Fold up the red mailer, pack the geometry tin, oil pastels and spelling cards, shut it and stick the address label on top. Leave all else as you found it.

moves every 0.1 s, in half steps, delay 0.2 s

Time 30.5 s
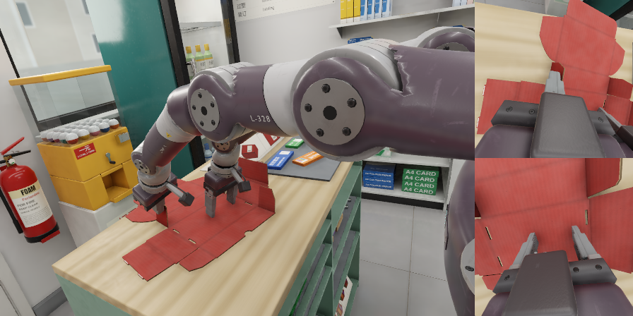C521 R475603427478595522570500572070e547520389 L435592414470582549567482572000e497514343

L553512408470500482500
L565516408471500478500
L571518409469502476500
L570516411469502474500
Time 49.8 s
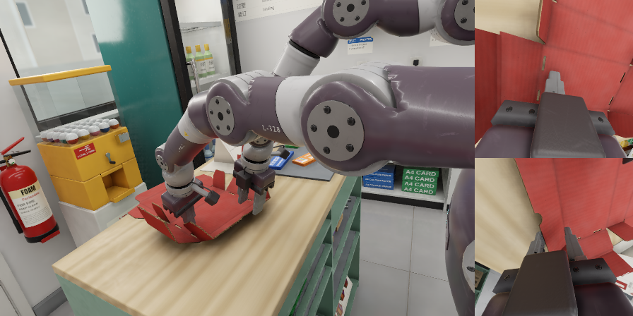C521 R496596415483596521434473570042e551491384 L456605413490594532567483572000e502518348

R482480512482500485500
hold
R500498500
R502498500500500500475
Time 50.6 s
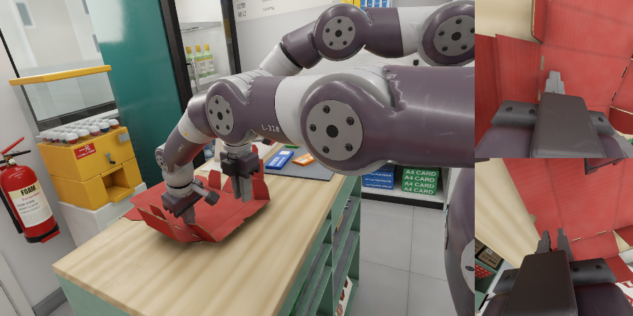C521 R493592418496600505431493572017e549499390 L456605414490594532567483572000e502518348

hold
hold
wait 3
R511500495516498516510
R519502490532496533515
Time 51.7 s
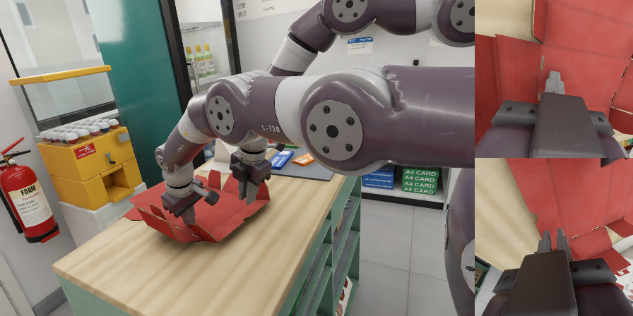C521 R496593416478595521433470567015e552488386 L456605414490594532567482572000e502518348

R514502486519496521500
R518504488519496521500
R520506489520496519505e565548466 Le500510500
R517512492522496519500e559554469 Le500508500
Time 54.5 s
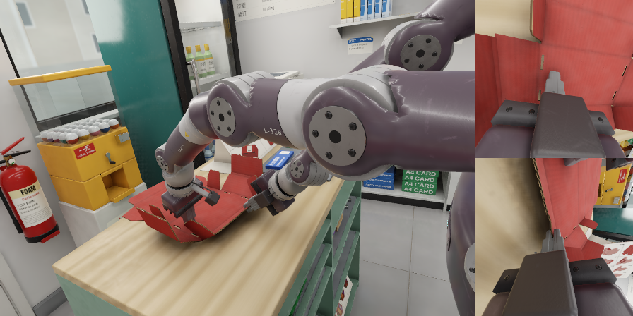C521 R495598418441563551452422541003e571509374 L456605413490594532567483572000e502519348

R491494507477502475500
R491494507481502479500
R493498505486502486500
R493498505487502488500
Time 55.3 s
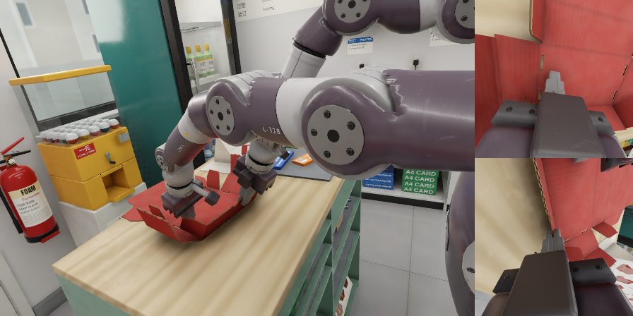C521 R493595420465588531432453557002e551489386 L456605413490594532567483572000e502518348

R497500506486504484500
R495500509483504480500
R493500509479504475500
R493502509479504475500
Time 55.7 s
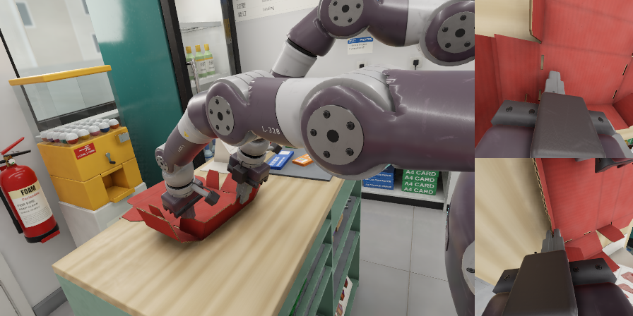C521 R492594421474594522428466560003e551491388 L456605413490594532567482572000e502518348

R495502507483504480500
R499504506489504488500
hold
R502504502500502500500 L503512496500500500500
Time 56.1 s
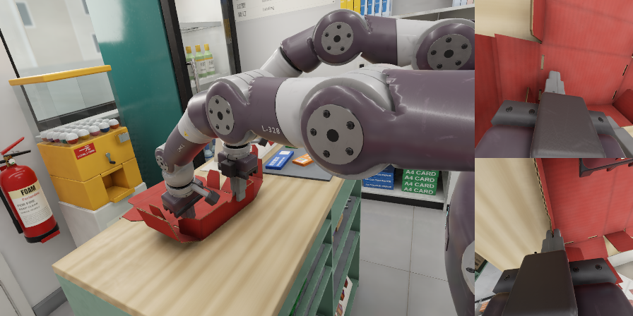C521 R490594422492599507424489564002e549503392 L456605413491594532567482572000e502518348

hold
hold
R506504501509502509500 L504490497
R508502497516502518500 L506466499
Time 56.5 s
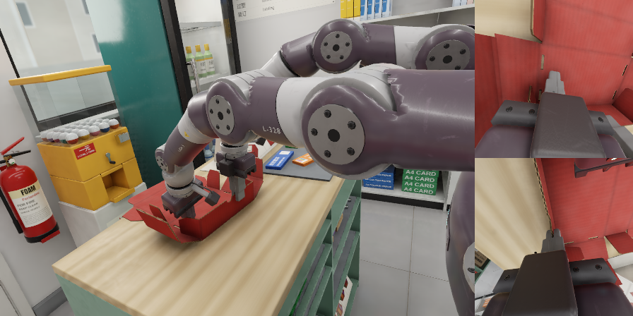C521 R489594422493600506424491564002e548505392 L456605413490594532567482572000e502518348

R509502495510502513500 L508448503
R511500493 L510442501498504502511
R518500486 L516448484491530507500
R527498475 L523454465486556514522
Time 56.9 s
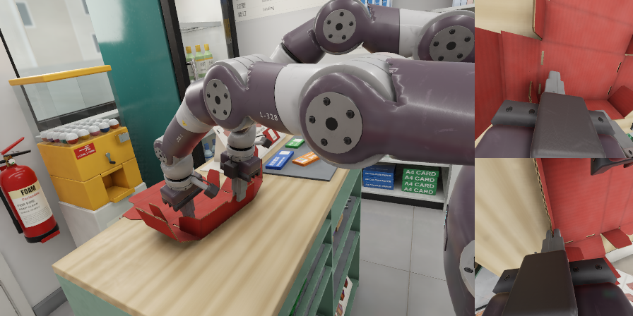C521 R490594422484598514426478563002e550496390 L457599414491594532567482572000e503511348

R532498470 L526456455484568516500
R532498470 L526456453482570516511
R532498472 L526458455481570518500
R532500472498502500500 L526460457481570518511
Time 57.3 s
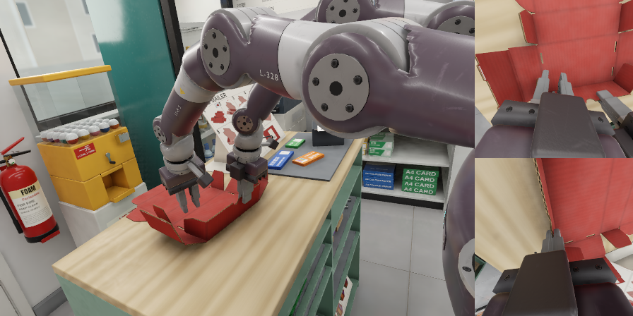C521 R495594418484598514426479564002e551491388 L461588408492596527589495546022e505497347

R532500472 L526458457480570517500
R532500470 L524460457480570515512
R532498470 L517466466482566516500
R532498472 L503474478484558514526
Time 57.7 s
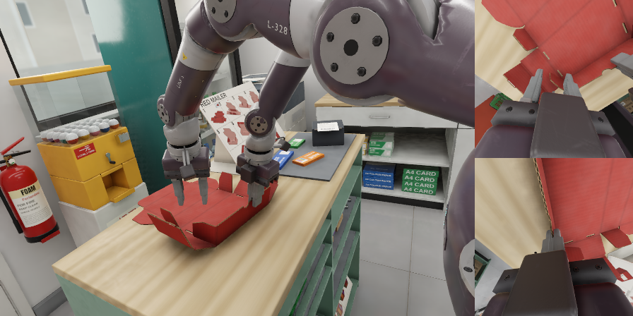C521 R501594412484598514426478564002e552485386 L466580399490598518599511495044e509484343

R532500472 L477494509489538509500
R530502474 L453520536494518503512
R520504483 L450546542
R511506491 L461558533
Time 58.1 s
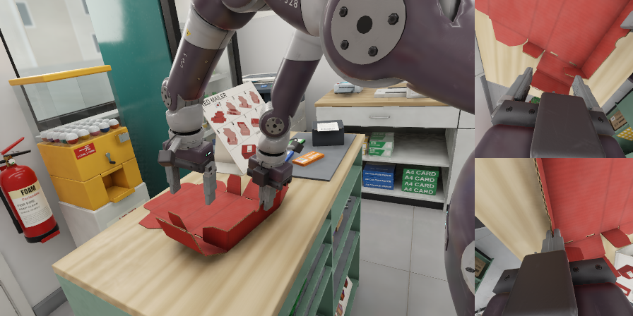C521 R508594406484598514427478564002e554481383 L466575395487598513587518454082e511480342

R507504495 L479542519
R507504495 L495518507
L500504502
hold
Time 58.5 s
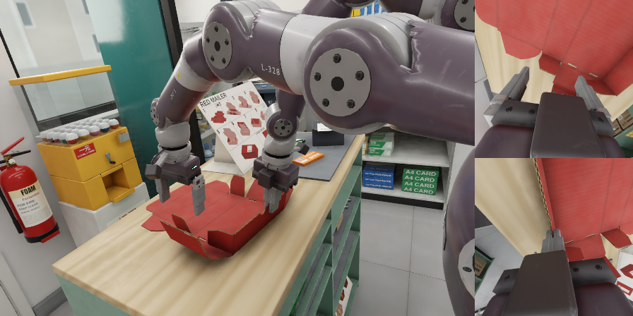C521 R510594404484598515426478564002e554479382 L457585402488599511586516451094e505498347

hold
hold
L501542504
L503578508500498500500
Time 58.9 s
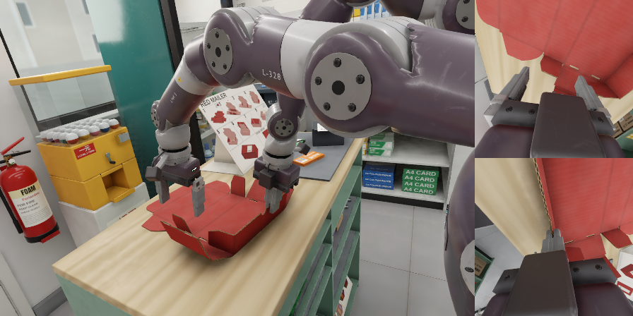C521 R510594404484598515426478564002e554479382 L457585403487598512586517452094e505499347

L508560501498498498500
L513520492497500496500
L520492483495506495500
L525478477495510495478
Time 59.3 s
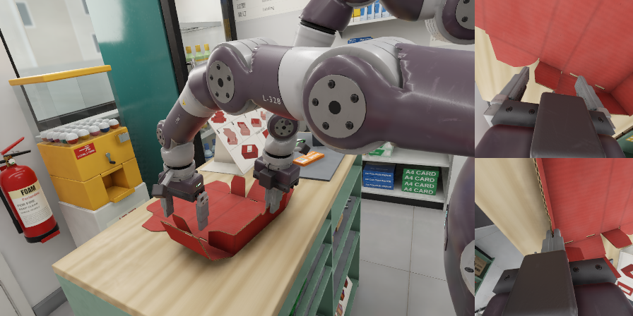C521 R510594404484598514426478564002e554479382 L457596404488599511586516452094e504508349

L528472473493514493500
L535478468489518490464
L532486470491520493500
L532502470491520491500
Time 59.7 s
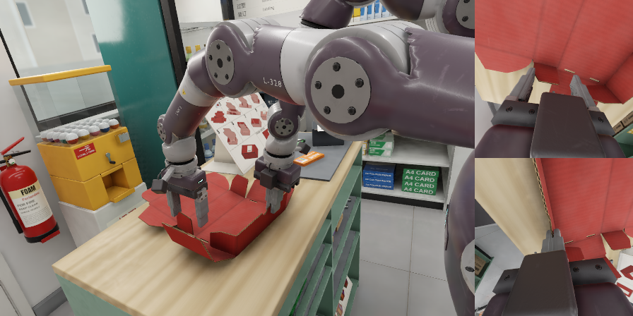C521 R511594403484598513425479562002e554479382 L461592400491599508583512446073e505501348

L523506481493514493500
L514508488
L507508493495502495500
hold
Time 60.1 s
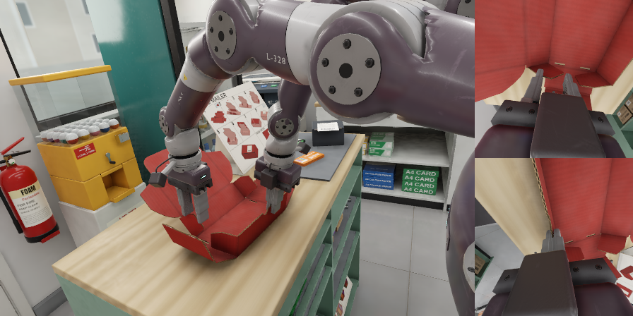C521 R511594403484598513425479562003e554479382 L466589395495600505576507435042e506495347

hold
hold
L519510476495492493492
L531512462493486491510
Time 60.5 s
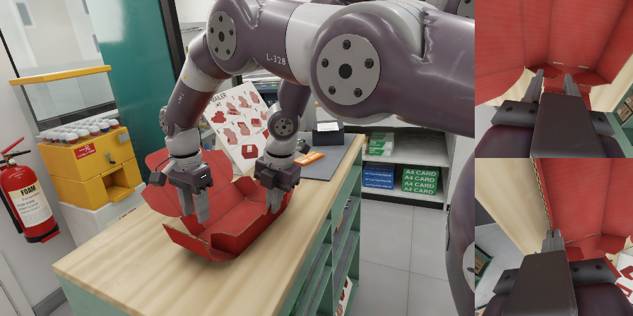C521 R511594403484598514425479562003e554479382 L466589395496600504575506434042e506495347

L529510464491494489500
L522506475489506488524
L515502480489510488500
L514504484491510491500
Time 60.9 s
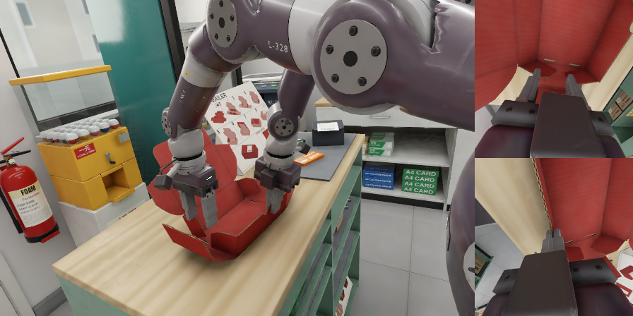C521 R511594403484598514425479562002e554480382 L470589390500600501578501438052e507492346

L512504487493508493500
L509504491
L507504495497502496500
L504504497
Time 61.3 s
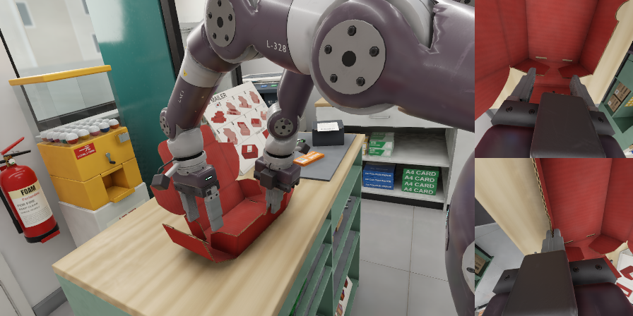C521 R511594403485598514425479562002e554479382 L472589387504600496574494433070e507491346

hold
hold
L504512499505498507496
L504518499513496512490
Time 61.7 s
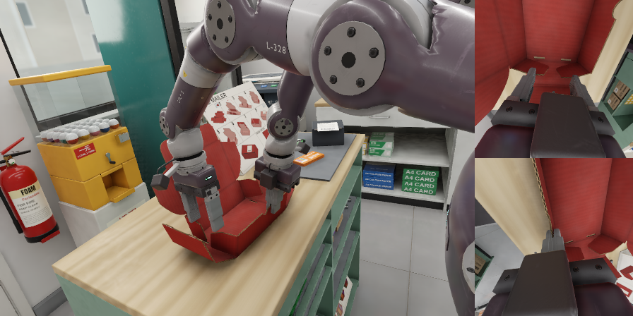C521 R511594403484598514425479562002e554479382 L473589387505600495573493432070e507492346

L510516503507492507500
L511512508500486502500
L511512508498488498500
L508512501498494498500
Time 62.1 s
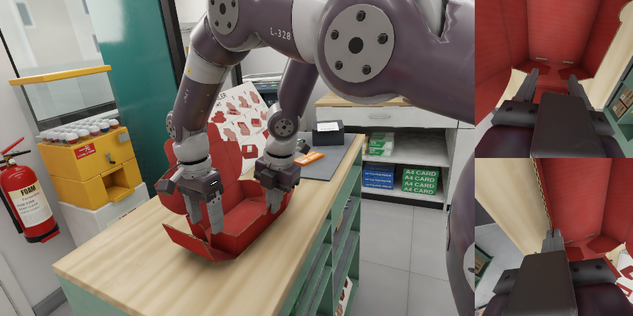C521 R511594403484598514425479562002e554480382 L473590387499600501575502434060e508488345

L506512499
hold
hold
R498500502500506500521
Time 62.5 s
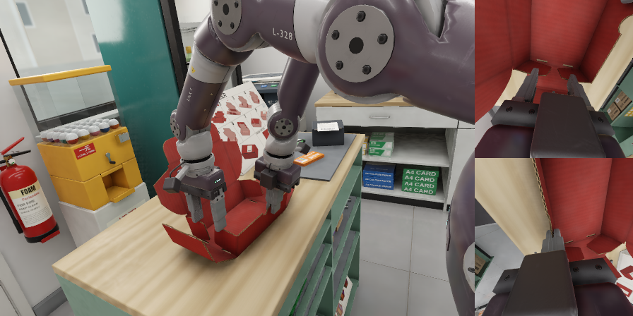C521 R511594403484598514425479562002e554480382 L474590389498600501579502439060e509489346

R500490502498508502500
R508456503496516501500
R519424509494528501497
R531426526486554502500
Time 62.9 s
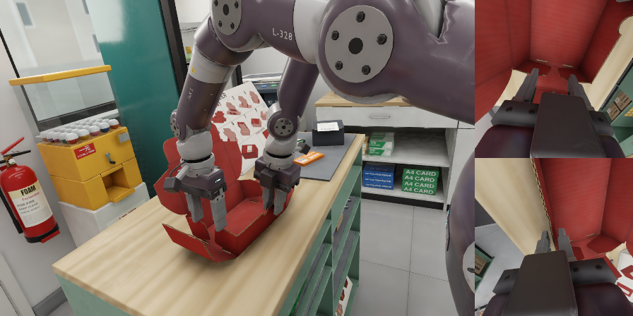C521 R511594403484598513426479564023e555479382 L474590389499600501579502438060e509488346

R536446547477578503497
R536458559473590504500
R536462561473590504497
R536462561473592504500
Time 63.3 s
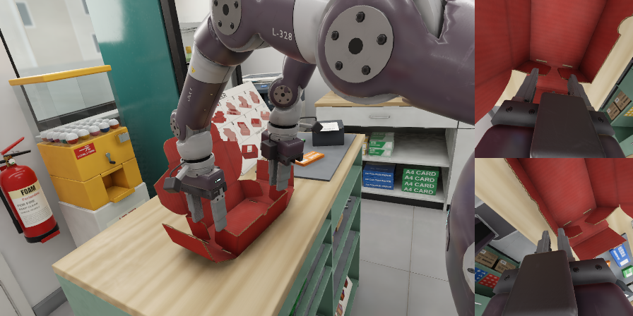C521 R517580409486599509456486589017e563469385 L474590389499600501579502438060e509489346

R534464561473590504500
R532466565475586503500
R527472570477578503500
R509488586484554502500
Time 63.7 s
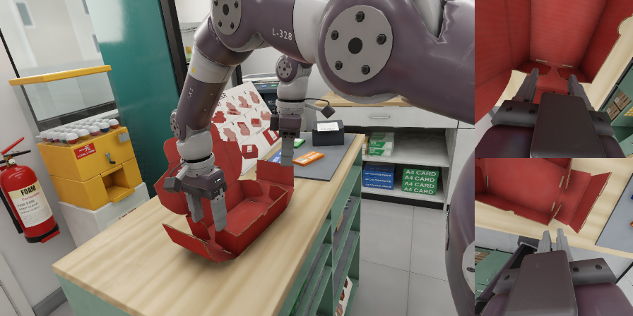C521 R524571422485599498523506597014e572466394 L474590389499600501579501439060e509488346

R489508597492524501497
R482530592
R481552578498500502500
R488582545493500505500
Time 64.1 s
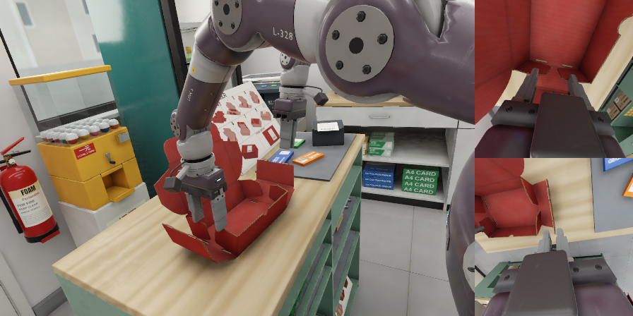C521 R526569440481598492560518578011e575472405 L474590389499600501579501438060e509489346

R493606509487498510500
R490602487485498510500
R487584480489498509500
R490552485495498505500
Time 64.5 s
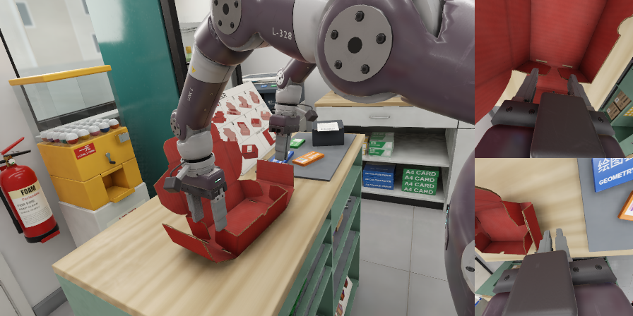C521 R523585451478596485559526576011e572491416 L474590389499600501579501439060e509488346

R495522489
R499506494
R499500496500498500500
R500500498
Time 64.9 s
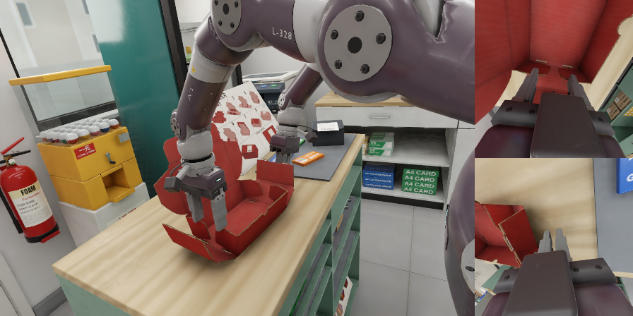C521 R521597449475594479558532575011e570501419 L474590389499600501579501439060e509488346

R500500498500500500500
R499500496 L503512496498500498497
R488498484498500502500 L502514498500500498500
R479496473496498501503 L502514500502502500500
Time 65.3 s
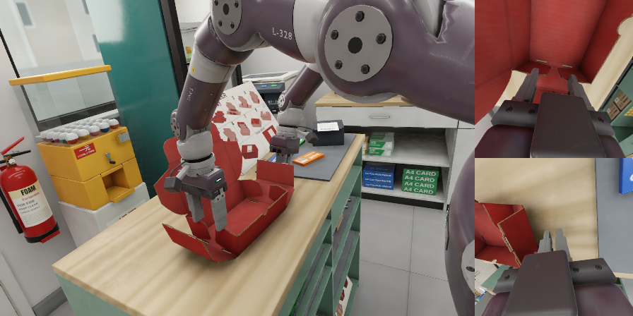C521 R521597448475594479558532575011e570501419 L474590389499600501579501438060e509488346

R476488469496500503500 L502514500
R476476469493502509503
R476472467490502513500
R476476467488500515500 L504514499498500498494
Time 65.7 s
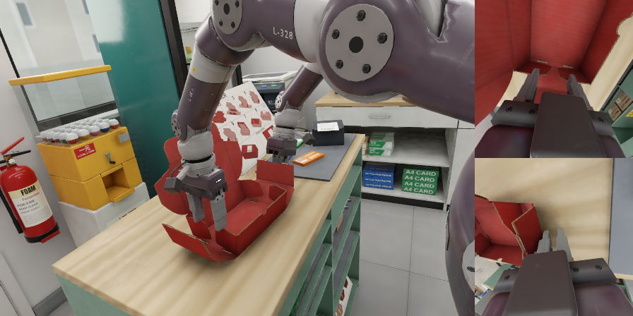C521 R517596444473593476557535574014e569500417 L474590389498600502578503438057e509488346

R483486476491500509500 L504516499
R492494487496500503500 L504518499500502500491
R495496491498500502500 L502518500500504500500
R495498491 L504518499500504500495
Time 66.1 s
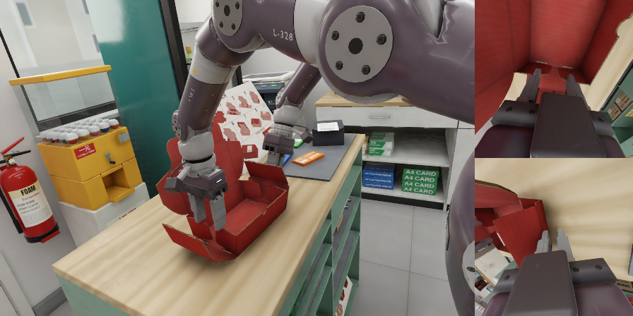C521 R513592438465589470554545571017e568497416 L475591389498600501578502438051e509489346

R495498493498500502500 L504520499500504500500
R495500493498500502503 L502518498500502500496
R497500494500500502503 L503520496500502500500
R495500493500500500503 L501520496502502500500
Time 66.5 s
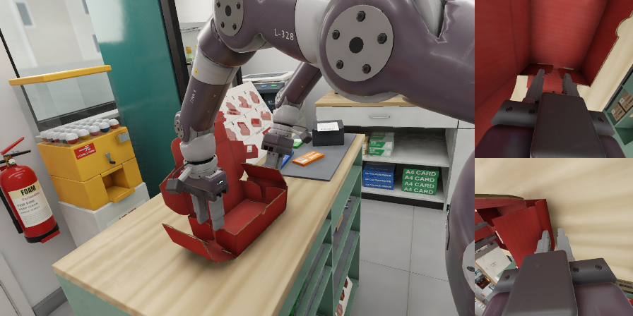C521 R512591436464588469554547570017e568497415 L475591390497600502577504436038e509489346

R495500493498500500500
R495500491 L501520496500500500500
R495500491 L503520494500500500497
R495498493500500502500 L503520494
